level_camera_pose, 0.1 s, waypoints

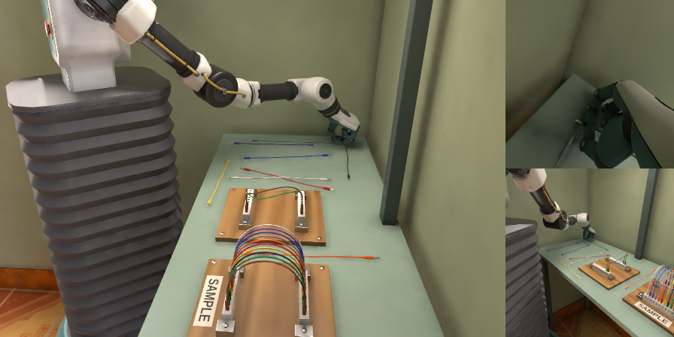R 282 515 1252, -2 97 22, 100 0 7, 0, tips 18 37 106, 22 52 108, 6 44 66, -10 42 59, -21 41 53. Base. Camera 513, 0 44 90, 100 1 0
R571629563498597522600500507000t500500500i500500500m500500500r500500500l500500500 B500500500

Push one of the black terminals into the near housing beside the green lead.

R571628563498598522600500507000t502510494i498491494m500500499r500501499l501500499
